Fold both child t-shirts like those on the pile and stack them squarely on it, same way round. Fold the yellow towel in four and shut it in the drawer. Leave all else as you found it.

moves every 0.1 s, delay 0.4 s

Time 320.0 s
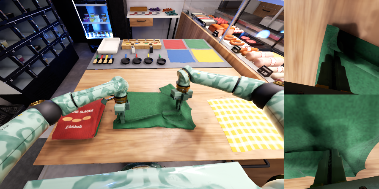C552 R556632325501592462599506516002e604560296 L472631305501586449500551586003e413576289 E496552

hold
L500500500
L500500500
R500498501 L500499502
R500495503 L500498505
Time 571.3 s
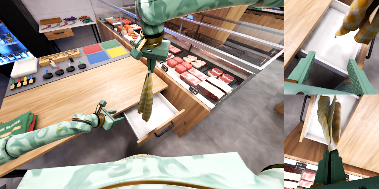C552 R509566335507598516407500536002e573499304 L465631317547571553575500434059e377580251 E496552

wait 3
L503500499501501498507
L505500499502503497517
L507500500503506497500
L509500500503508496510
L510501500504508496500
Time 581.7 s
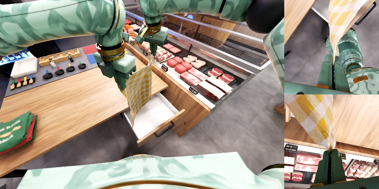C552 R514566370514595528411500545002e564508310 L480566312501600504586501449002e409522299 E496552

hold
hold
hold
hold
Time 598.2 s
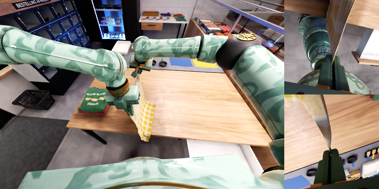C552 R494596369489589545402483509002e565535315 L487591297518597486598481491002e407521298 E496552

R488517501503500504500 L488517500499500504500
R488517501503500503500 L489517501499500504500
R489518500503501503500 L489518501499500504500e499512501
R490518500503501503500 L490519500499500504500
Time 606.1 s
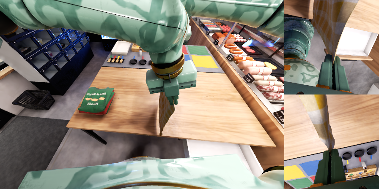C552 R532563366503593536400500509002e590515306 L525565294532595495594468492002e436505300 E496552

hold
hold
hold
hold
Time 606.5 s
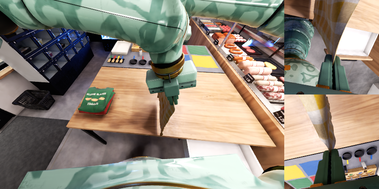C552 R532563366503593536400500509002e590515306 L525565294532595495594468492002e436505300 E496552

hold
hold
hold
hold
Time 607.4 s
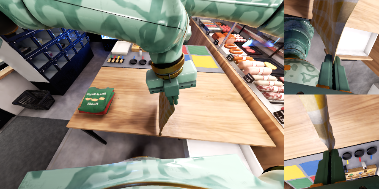C552 R532563366503593536400500509002e590515306 L525565294532595495594468492002e436505300 E496552

R483513501500500501500 L482512501500501501500
R482512501500500502500 L482512501
R482511501501500502500 L482511500499500501500
R481510501501500502500 L481511501498500502500
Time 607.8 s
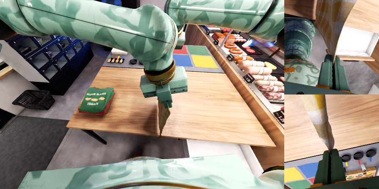C552 R527569365503593536400500509002e588517307 L521569294532595495594467491002e432508300 E496552

R480510501502500502500 L481511501
R481510502502500502500 L481510501499501503500
R481510501502500503500 L480509501498501503500
R481509501502500503500 L480510501498501503500
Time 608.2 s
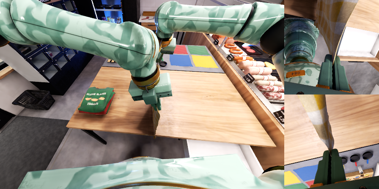C552 R519574366501593536400497510002e582520310 L513575294531595494595469491002e425511301 E496552

R481509502502500502500 L481510501499500503500
R480510501502500502500 L481510502499500502500
R481511501503500502500 L481510501499501502500
R482511501503500503500 L481511501498501503500
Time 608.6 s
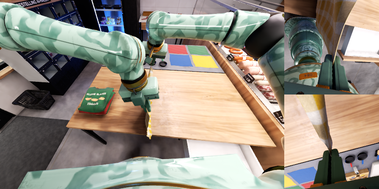C552 R511579367498592538401493510002e577523312 L504580295527596491596472491002e418514300 E496552

R482512501502500503500e489506502 L482512501498500504500
R483513502502500503500 L483513501498500504500
R483513501503500504500 L483514501499500503500
R483514500503500504500 L483514501499500503500
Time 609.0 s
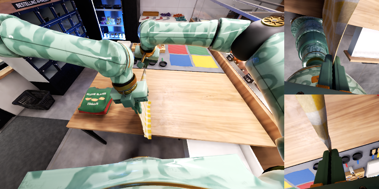C552 R502584367495591542401490510002e571526314 L495584296523597490596476490002e412517299 E496552

R484514501502500503500 L484514501498501503500
R485515501502500503500 L485515501498501503500
R485516501503500504500 L485516501499500504500
R487517501503501504500 L486516501499500504500
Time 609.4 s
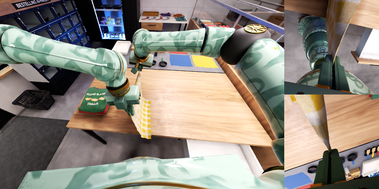C552 R494590368490589545402484509002e566530315 L487591297518597487598480491002e408520298 E496552

R488516501503501503500 L487517500499500504500
R488517501503500503500 L488517500499500504500
R488518500503500503500 L489518501499500504500
R490518500503501503500 L490518501499500504500
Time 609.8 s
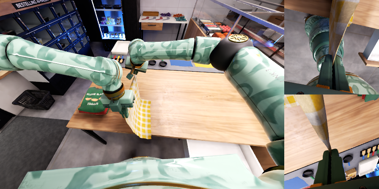C552 R487597369486587548403479509002e562535315 L481598298513598484598485491002e404524297 E496552

R491518501502501503500 L490518500499500504500
R491518501502500503500 L491519500499500504500
R492519500503500503500 L491519500499501504500
R493520500503501502500 L492519500499501504500
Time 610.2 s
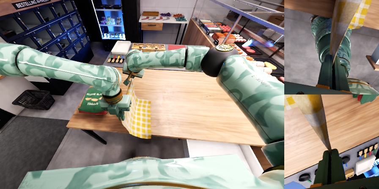C552 R482605369483584551404475509002e558541315 L475606298508598482599491491002e404527297 E496552

R493519500503501502500e492511498 L493519500500500504500
R494515500502500502500 L495516500500500503500
R497511500501500502500 L496511500
R499505499501500501500 L498505500500500501500
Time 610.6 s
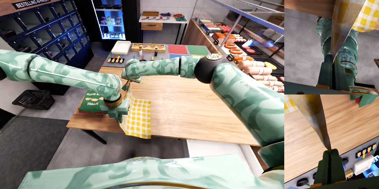C552 R478614370480582554405471509002e555548315 L471614298502598480599496490002e404532298 E496552

L500501499
hold
hold
hold
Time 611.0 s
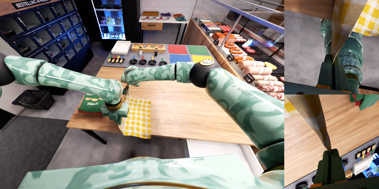C552 R476620370478580556406468509002e552552314 L469620299498598480600500490002e406535299 E496552

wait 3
R502501500 L504500499501500501500
R506504499499500501500 L509502498503500501500
R510508498 L514505497504500501500
R513511498499500501500 L517508497504500502500
R514513498 L518509497505500502500
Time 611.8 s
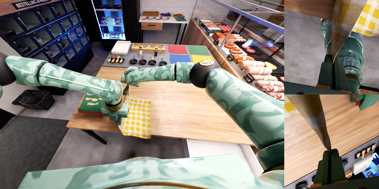C552 R476620370478579557406468509002e552553314 L469620299498598480600500490002e406536299 E496552

R515513498498499500500 L517510497505500501500
R514513498 L517511497505500500500e516510505
R514514498498500500500 L516512498504500500500
R514515498 L515513498504500500500
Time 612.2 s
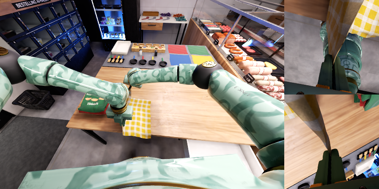C552 R480623369478580556406467509002e556554314 L475623298496599485600503491002e413536302 E496552

R514514499499500499500 L515514497504500500500
R513514498499499499500e506503498 L515514497504500500500
R513515498499499500500 L515514497504500500500
R513515499498500500500 L514514498504501500500
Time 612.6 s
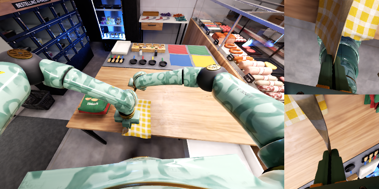C552 R486629368477582553406468509002e561557313 L482628297495600492599505491002e421540305 E496552

R512515499498500499500 L514515497504501500500
R511515498498499499500 L513515497504500499500
R510515498498499499500 L512516497504500499500
R510514499 L512516497504500500500
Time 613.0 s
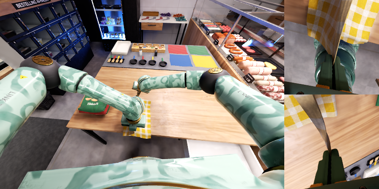C552 R492637368477583552405469509002e564560312 L489635296495600498599505491002e429545306 E496552

R511515499499500498500 L512516497504500500500
R510515499498500498500 L512516497504500499500
R509515498498499499500 L511517497504501499500
R508516498498499499500 L510518497503501500500
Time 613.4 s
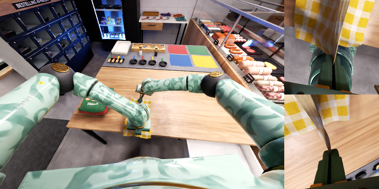C552 R497644367478585548405470509002e566563311 L495642296495600504599505491002e436551305 E496552

R508516499498500498500e496504499 L510517497503500500500
R508516499498500498500 L510517497503500500500
R508517500498500498500 L509518497503500500500
R508517499498499498500 L509518497503500499500e505522491
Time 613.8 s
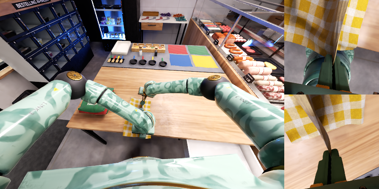C552 R502651366480587546404473509002e567566310 L500650295496599510599505491002e443557304 E496552

R507517499498499498500 L508518497502501499500e500527489
R504514500498500498500 L505515497502501500500e499523489
R502510500 L503511498502500500500e499516492
R501504501500500499500 L501505498e499508496
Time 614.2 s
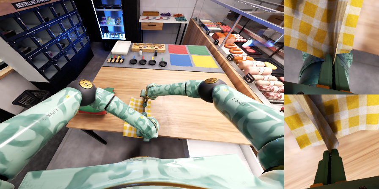C552 R505658366482589542403476510002e565569309 L505657294496599514599506491002e449564301 E496552

L500501498
R500499501500500500500
hold
hold
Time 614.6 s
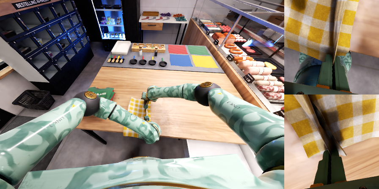C552 R508665365484591539403479510002e563572308 L508664294496598518599505491002e449574297 E496552

R503499501500500501500 L500500498499500500500
R505500500 L500501499498500501500
R506500500500499501500
R506499500499499502500 L500500499498500501500
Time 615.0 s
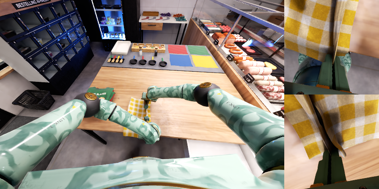C552 R508665365484591539403479509002e562572307 L508665294497598518599505491002e449574297 E496552

R506499500 L500500499498500501500
R505499500499500501510 L500500499498500501510
R503500500
R501499500500500501500
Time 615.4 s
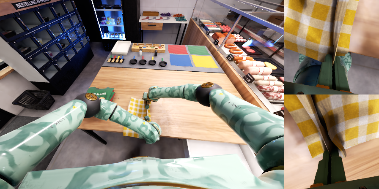C552 R510665365483591538403478509002e564572307 L508665294496599517599506491002e449574297 E496552

hold
hold
hold
hold
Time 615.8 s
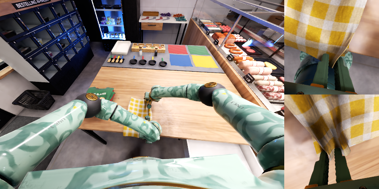C552 R512665365481591536403476509012e567572307 L508665294495599514599507491012e450575297 E496552

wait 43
R500500500500500500510 L500500500500500500510
hold
hold
hold
hold
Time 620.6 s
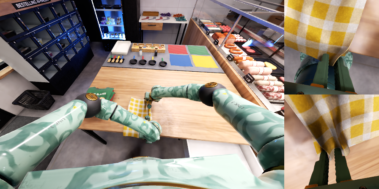C552 R512665365480591536403476509012e567572307 L508665294495599514599507491012e450574297 E496552

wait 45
R500499499500500500506 L500500499500500500506
hold
hold
hold
hold
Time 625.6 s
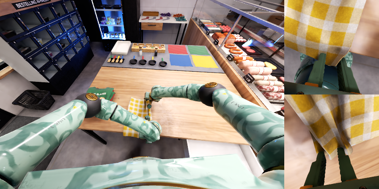C552 R512665365480591536403476509022e567572307 L508665294495599514599507491023e450574297 E496552

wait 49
R503497499 L504496499
R506494498 L509491499
R510486497 L510484499
R513479496499500500500 L506478498501500499500
R512476495498499500500e520480504 L501475496500500497500
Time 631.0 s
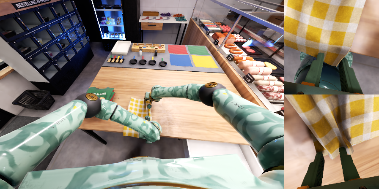C552 R512665365480591536403476509028e567572307 L508665294495599514599507491028e450575297 E496552

R509475495498499500500 L497475495500500496500
R508476495498498500500 L495478496500502496500
R508478494498496499503 L494481497499504496503
R508481493497492498500 L493483499498507496500
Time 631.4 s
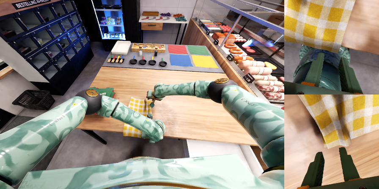C552 R517658364480591535403476509028e574568308 L511657293496599514599505491028e451571298 E496552

R507484493497489498500 L490486500499510495500
R507484492498488498500 L487487501499511495500
R507484490498488497503 L484487501498512495503
R508483489497488497500 L482487501498512495500
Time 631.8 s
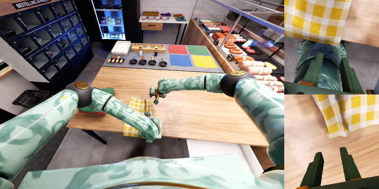C552 R521648361479593532403477505031e582560309 L509648291503599513599499486031e445565302 E496552

R508484489497488497500 L480487501499511496500
R506487490498490498500 L483489502499509497500
R505490493499493499500 L488493501499506498500
R503495496 L494496501500503499500
